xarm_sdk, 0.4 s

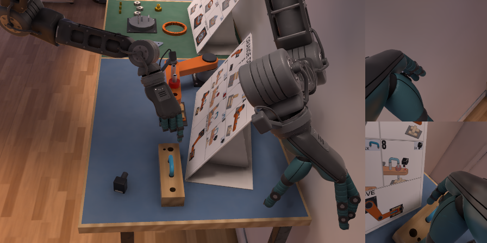R 117 69 875, -2 12 -99, 92 38 3, 53, tips 15 0 125, 15 93 126, 6 44 75, -10 40 67. L 586 240 1116, 26 -9 -96, -37 -93 -1, 96, tips 15 12 123, 21 -106 124, 4 -106 125, -13 -107 122. Camera 957 -28 1628, -75 11 -65, 9 99 7
right.set_servo_cartesian([117.4, 69.5, 875.3, 178.4, -6.8, 112.8])
right.set_gripper_position(468)
right.move_thumb(15.2, 0.5, 124.7)
right.move_index(15.1, 93.0, 125.6)
right.move_middle(6.2, 43.5, 74.8)
right.move_ring(-9.8, 40.1, 66.5)
left.set_servo_cartesian([585.6, 240.0, 1115.8, -179.4, -16.1, -21.9])
left.set_gripper_position(850)
left.move_thumb(15.0, 12.0, 123.1)
left.move_index(21.1, -105.7, 124.2)
left.move_middle(4.0, -106.2, 125.3)
left.move_ring(-12.6, -106.9, 121.5)

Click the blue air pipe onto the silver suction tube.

right.set_servo_cartesian([181.9, 64.0, 854.6, 179.0, -8.9, 95.4])
right.set_gripper_position(472)
right.move_thumb(15.1, 0.5, 124.7)
right.move_index(15.1, 93.6, 125.3)
right.move_middle(6.5, 43.2, 73.9)
right.move_ring(-9.8, 40.4, 66.8)
left.set_servo_cartesian([585.6, 240.2, 1115.8, -179.3, -16.1, -21.9])
